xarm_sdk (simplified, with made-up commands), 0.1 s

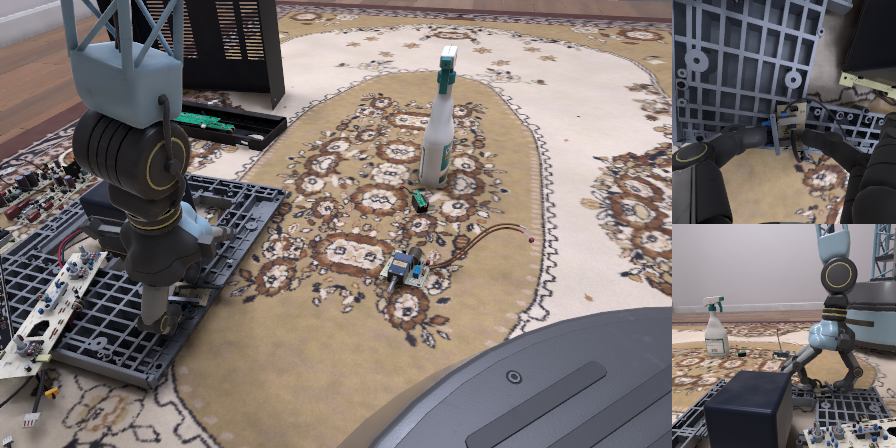R 667 158 39, 19 3 -98, 79 -60 14, 41, tips 0 -33 158, 30 125 157, 0 31 160, -30 125 157. Camera 172 140 523, 70 -34 -63, -46 -89 -3
arm.set_servo_cartesian([667.3, 158.4, 39.3, 171.9, -8.0, 53.9])
arm.set_gripper_position(230)
arm.move_thumb(0.0, -33.4, 157.6)
arm.move_index(30.3, 124.9, 156.8)
arm.move_middle(0.0, 31.1, 159.9)
arm.move_ring(-30.3, 124.6, 156.9)

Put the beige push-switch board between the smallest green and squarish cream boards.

arm.set_servo_cartesian([667.5, 158.1, 38.1, 171.8, -8.0, 53.9])
arm.move_thumb(0.0, -33.2, 158.4)
arm.move_index(30.3, 125.2, 156.7)
arm.move_middle(0.0, 30.2, 160.0)
arm.move_ring(-30.3, 125.3, 157.0)
